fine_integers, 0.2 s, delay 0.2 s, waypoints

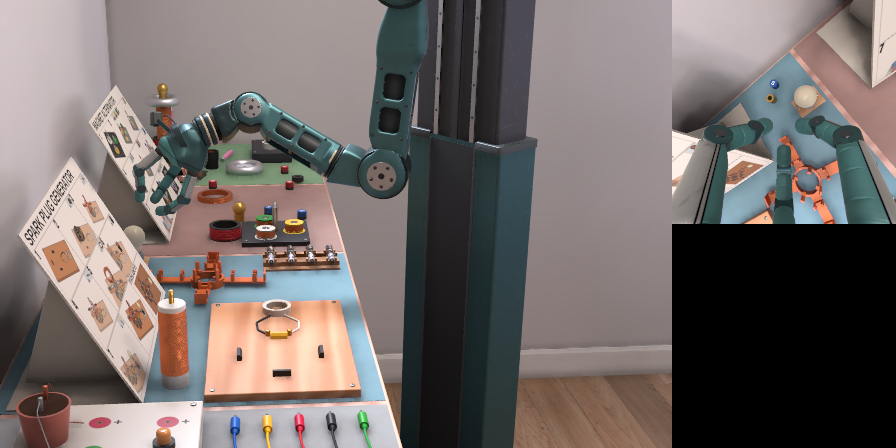R 403 -307 948, 40 -37 -84, -86 17 -49, 32, tips 0 -24 152, 21 12 152, -21 12 152. Base. Camera 1274 1196 1470, -63 -71 -31, -75 66 1
40262,-30664,94782,-17717,23241,-8607,3226,0,-2436,15243,2107,1216,15208,-2131,1231,15220,0,0,0

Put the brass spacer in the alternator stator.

45996,-31793,91880,-18222,23946,-5499,3215,0,-2450,15208,2151,1200,15218,-2179,1216,15231,24,0,-2
